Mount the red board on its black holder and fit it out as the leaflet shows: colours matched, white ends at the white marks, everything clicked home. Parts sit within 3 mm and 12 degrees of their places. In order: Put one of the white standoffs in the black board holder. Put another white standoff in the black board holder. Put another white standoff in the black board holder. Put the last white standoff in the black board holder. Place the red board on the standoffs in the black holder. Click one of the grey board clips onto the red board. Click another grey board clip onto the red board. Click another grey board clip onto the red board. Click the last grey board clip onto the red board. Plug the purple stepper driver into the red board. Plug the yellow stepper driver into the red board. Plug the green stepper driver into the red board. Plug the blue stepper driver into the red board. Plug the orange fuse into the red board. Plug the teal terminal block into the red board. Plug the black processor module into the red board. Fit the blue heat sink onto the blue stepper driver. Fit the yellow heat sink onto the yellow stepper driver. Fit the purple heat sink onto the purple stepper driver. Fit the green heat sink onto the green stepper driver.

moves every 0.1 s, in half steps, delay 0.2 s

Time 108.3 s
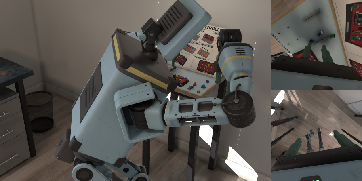C528 R588664554500600499512499401110e584644487 L552721738501600500596499528035e477675721

L495504522500436500500e503498501
L498504523502436499500
L497510521502446499500
L497514517500458500500
L498510510500476500500
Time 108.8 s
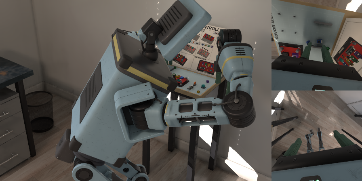C528 R588664554500600499512499401110e584644487 L551722744501600500562500578035e478674722

hold
L500500500
hold
hold
L500510500500496500500
L498518501500494500500
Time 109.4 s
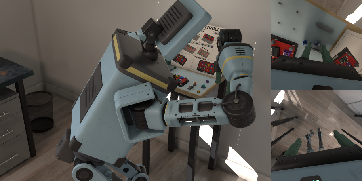C528 R588664554500600499512499401110e584644487 L551724747501600500545500589035e478674722

L498520501
L500516500
L500510500
L500504500500500500477
hold
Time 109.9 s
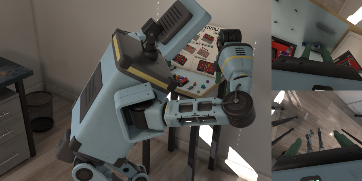C528 R588664554500600499512499401110e584644487 L551728747501600500543500590035e478674722

hold
hold
L500496500
L500478500
L502458499500504500500
